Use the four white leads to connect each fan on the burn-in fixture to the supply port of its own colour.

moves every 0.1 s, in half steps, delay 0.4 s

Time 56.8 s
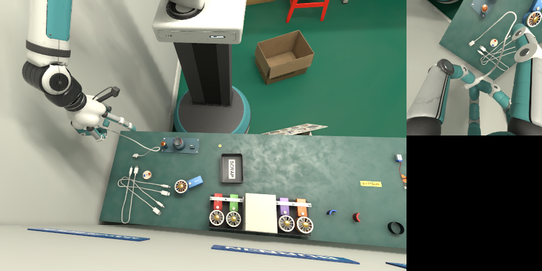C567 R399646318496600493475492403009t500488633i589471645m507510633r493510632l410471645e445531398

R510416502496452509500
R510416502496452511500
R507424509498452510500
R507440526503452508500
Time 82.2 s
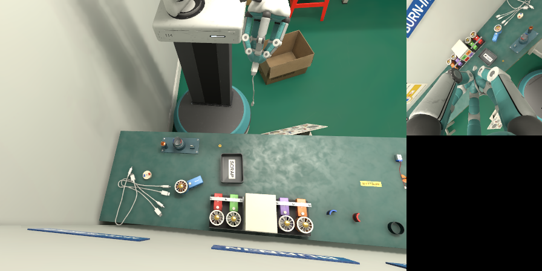C567 R520620346472566430520575563001t500492646i510497646m506507646r495507644l492498647e467521432

R507588477489496506500
R511582461488500502500
R514574450487502495500
R514570443487500490500
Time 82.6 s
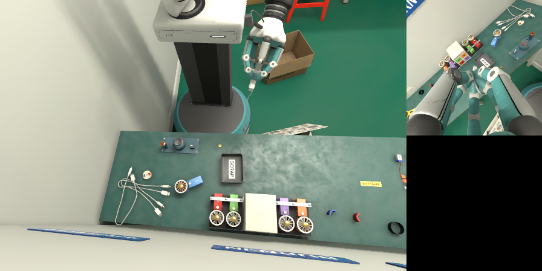C567 R520639345466556424507582557001t500492646i510497646m506507646r495507644l492498647e488525421

R515568441486500486500
R518568440487500484500
R518566440488500482500
R515566441487500480500
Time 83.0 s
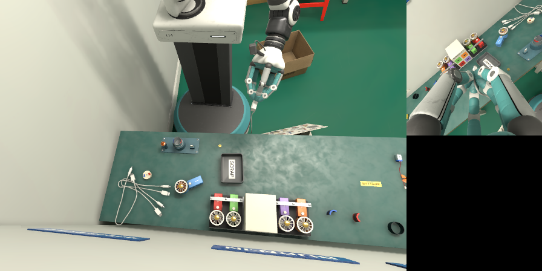C567 R523657336466549419508587549001t500492646i510497646m506507646r495507644l492498647e507536407

R515566441488500476500
R517566442489498474500
R515566441489498474500
R510564437490500472500
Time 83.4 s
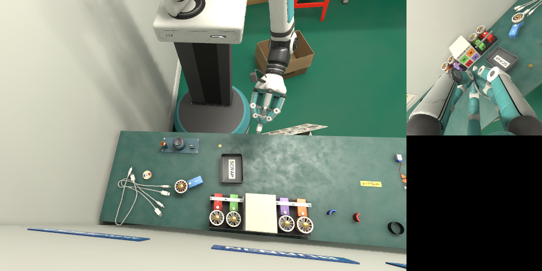C567 R527672323471545415518589541001t500492646i510497646m506507646r495507644l492498647e518550394

R505560433489500470500
R500558431489502468500
R495554431489502468500
R493548437490502470500
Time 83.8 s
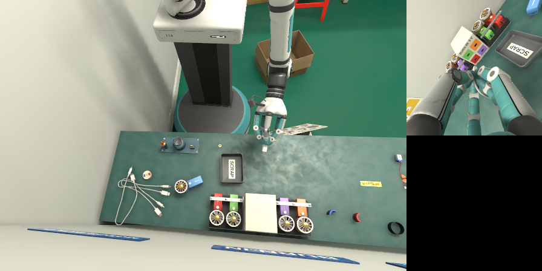C567 R531688310479542412535588534001t500492646i510497646m506507646r495507644l492498646e523565382

R492540445493502474500
R493528458494500478500
R495520470495500485500
R498510484497500492500
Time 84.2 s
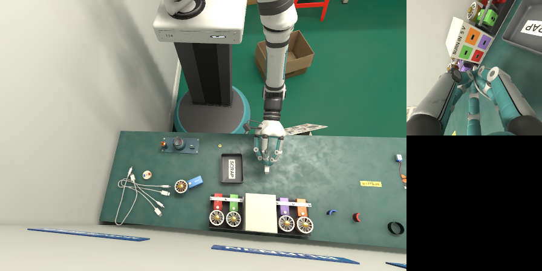C567 R532700296486540409553581527001t500492646i510497646m506507646r495507644l492498646e522576373

hold
hold
hold
hold
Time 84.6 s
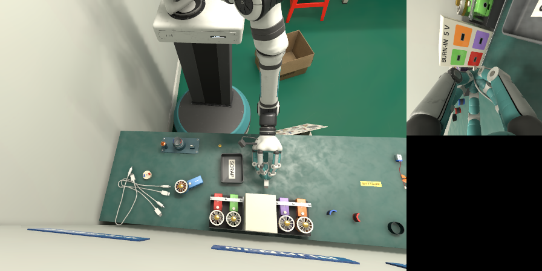C567 R531707286492538408565572524001t500492646i510497646m506507646r495507644l492498646e519585366

hold
hold
R499496502
hold
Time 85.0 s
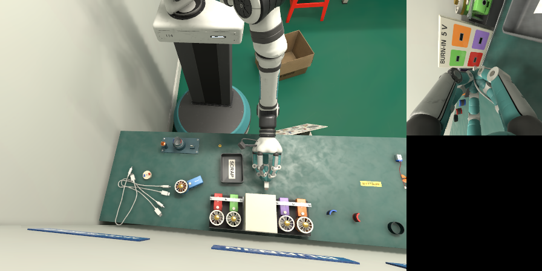C567 R531708286492537407566572523001t500492646i510497646m506507646r495507644l492498646e518586366

R499496504
hold
hold
hold
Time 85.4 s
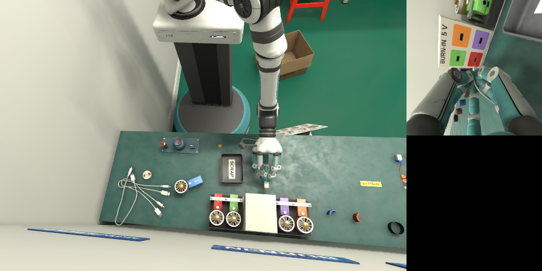C567 R531708286492537407566572523001t500492646i510497646m506507646r495507644l492498646e518586366

hold
R493502491501498503500
R487506480500498506500
R486508477499498508500
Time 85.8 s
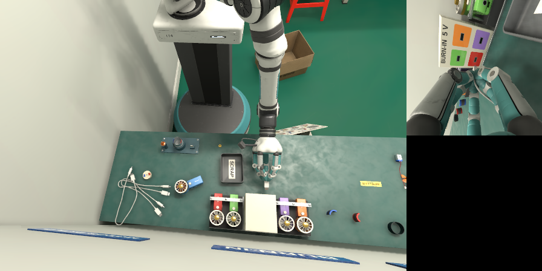C567 R531708286492537407566572523001t500492646i510497646m506507646r495507644l492498646e518586366

R488506482500498506500
R494504489500498504500
R496502494
R498500495
